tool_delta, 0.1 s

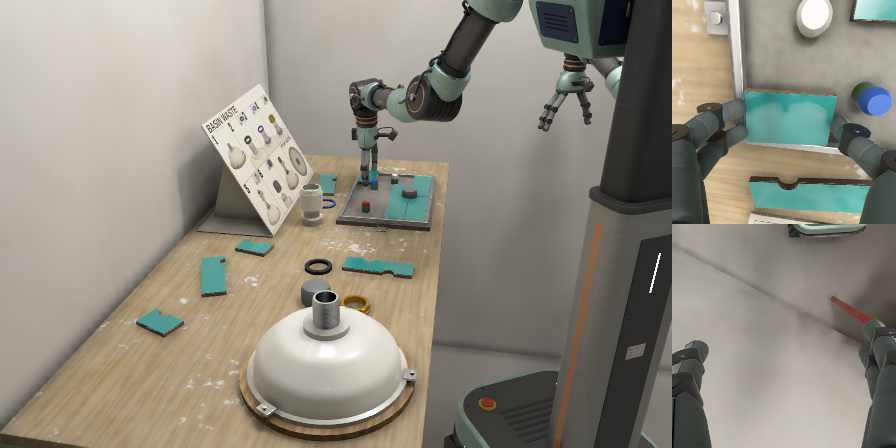R 648 490 1674, 0 100 0, -95 0 -32, 126, tips 0 -75 146, 12 74 147, -12 74 147. L 84 610 1604, 4 99 11, -19 11 -97, 70, tips 0 48 145, 12 -39 147, -12 -39 146. Base. Camera 643, 0 43 90, 100 1 0

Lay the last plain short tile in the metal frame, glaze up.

R500500500500500500500m500500500 L500500501500500500504t500503500i500497500m500497500 B500500500
